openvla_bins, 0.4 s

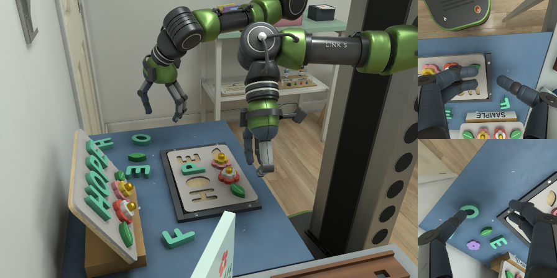R -122 -72 966, 0 86 50, 91 21 -35, 70, tips 0 -44 146, 12 43 147, -12 43 146. L 97 61 721, 0 86 51, 10 50 -86, 27, tips 0 23 129, 12 -21 131, -12 -21 131. Base. Camera 1268, 0 -87 -50

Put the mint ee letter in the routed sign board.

110 174 77 127 127 127 142 128 128 128 128 128 128 128 128 128 155 146 71 128 127 127 55 128 128 128 128 128 128 128 128 128 128 128 128
